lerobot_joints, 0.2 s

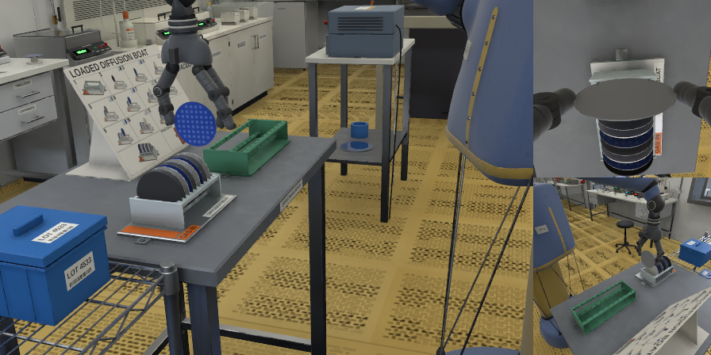R joints 121 7 -114 88 -71 31 18, 783 99 181, -1 0 -100, -88 48 1, 116, tips 0 -57 177, 15 60 179, -15 103 172. Torso joints 609. Base. Camera 629 1397 505, 0 -94 -34, -100 1 -4
{"j1.pos": 120.9, "j2.pos": 6.8, "j3.pos": -114.4, "j4.pos": 88.4, "j5.pos": -71.1, "j6.pos": 31.5, "j7.pos": 18.4, "grip.pos": 76, "thumb_x.pos": 0.0, "thumb_y.pos": -57.1, "thumb_z.pos": 177.3, "index_x.pos": 15.2, "index_y.pos": 59.8, "index_z.pos": 179.3, "middle_x.pos": -15.2, "middle_y.pos": 102.9, "middle_z.pos": 172.4, "t1.pos": 609.0, "forward.pos": 0.0, "left.pos": 0.0, "turn_left.pos": 0.0}

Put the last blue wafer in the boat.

{"j1.pos": 118.5, "j2.pos": 4.4, "j3.pos": -115.4, "j4.pos": 86.4, "j5.pos": -69.0, "j6.pos": 29.3, "j7.pos": 19.5, "grip.pos": 66, "thumb_x.pos": 0.0, "thumb_y.pos": -53.6, "thumb_z.pos": 177.3, "index_x.pos": 15.2, "index_y.pos": 55.2, "index_z.pos": 179.5, "middle_x.pos": -15.2, "middle_y.pos": 103.1, "middle_z.pos": 172.2, "t1.pos": 609.5, "forward.pos": 0.0, "left.pos": 0.0, "turn_left.pos": 0.0}
